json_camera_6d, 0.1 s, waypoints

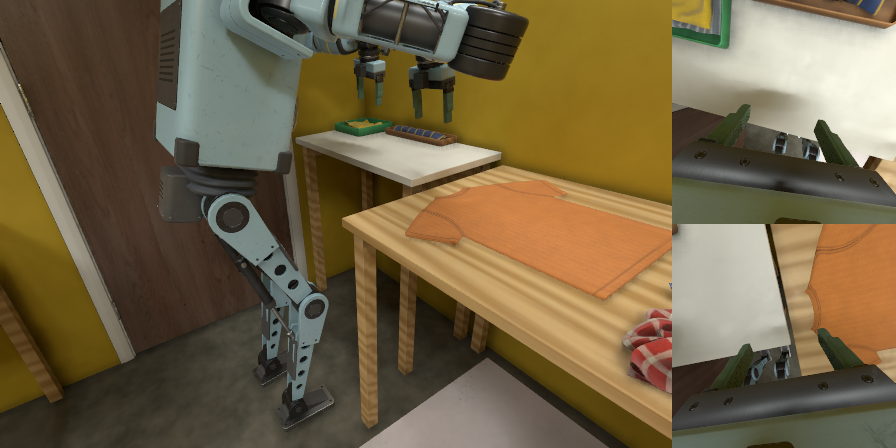R 252 -283 913, 18 84 50, 54 35 -77, 90. L 114 -428 1189, 6 80 59, 53 47 -70, 90. Base. Camera 1127, -6 -89 -44
{"right": {"position": [0.252, -0.283, 0.913], "rotation": [0.825, -0.408, 0.392, 0.537, 0.347, -0.769], "gripper": 0.090}, "left": {"position": [0.114, -0.428, 1.189], "rotation": [0.843, -0.361, 0.397, 0.533, 0.474, -0.701], "gripper": 0.090}, "base": [0.000, 0.000, 0.000]}

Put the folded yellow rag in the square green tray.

{"right": {"position": [0.252, -0.284, 0.910], "rotation": [0.824, -0.410, 0.390, 0.537, 0.348, -0.769], "gripper": 0.090}, "left": {"position": [0.114, -0.424, 1.177], "rotation": [0.843, -0.359, 0.399, 0.534, 0.473, -0.701], "gripper": 0.090}, "base": [0.000, 0.000, 0.001]}
